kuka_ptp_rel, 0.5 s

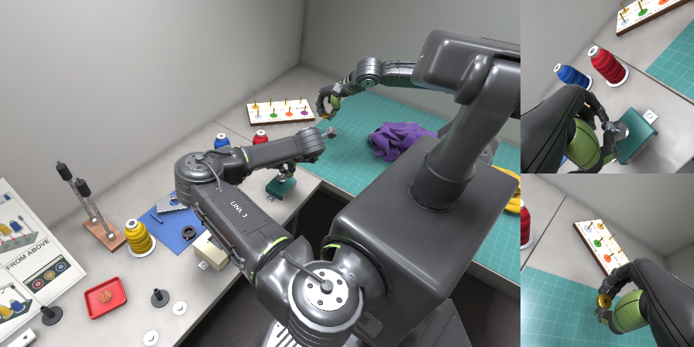R joints 113 82 -115 117 65 -60 49, 457 -383 140, -1 0 -100, 99 -12 -1, 17, tips 16 32 124, 24 64 125, 7 64 125, -10 43 56, -22 42 51. L joints 88 -1 -100 101 -131 87 -80, 414 -121 79, -1 1 -100, -99 12 1, 5, tips 17 -32 106, 18 -60 108, 7 -45 63, -10 -43 56, -22 -41 51. Torso joints 361. Base. Camera -17 401 782, 49 -49 -73, -69 -72 2

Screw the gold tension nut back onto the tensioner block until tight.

R: GRIP(2.1)
L: PTP_REL {A1 -1.82, A2 -0.38, A3 -2.13, A4 -0.92, A5 -2.15, A6 -1.43, A7 1.00}
L: GRIP(0.0)
